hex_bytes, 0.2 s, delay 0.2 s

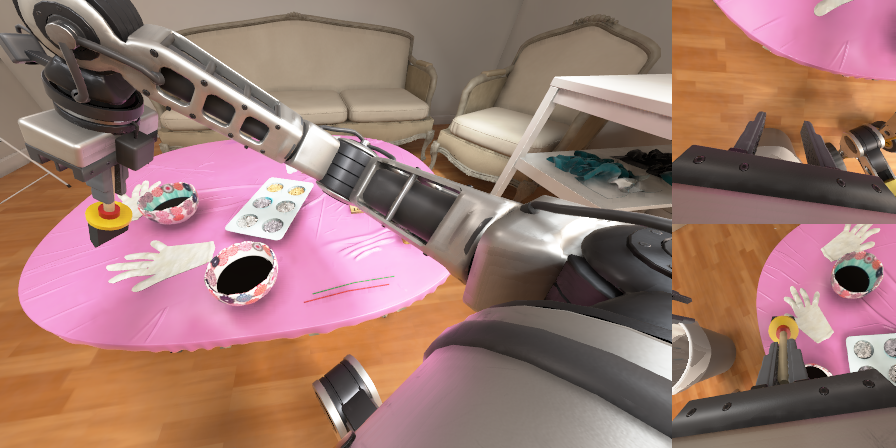R -318 177 265, -54 84 6, 11 0 99, 11. L -503 283 39, 1 98 21, 100 0 -3, 50. Base. Head -36 42. Camera 910, 0 67 74, 100 0 0

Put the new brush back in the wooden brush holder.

6629E173A76879F935FF18008008008008008008C3800800800800800
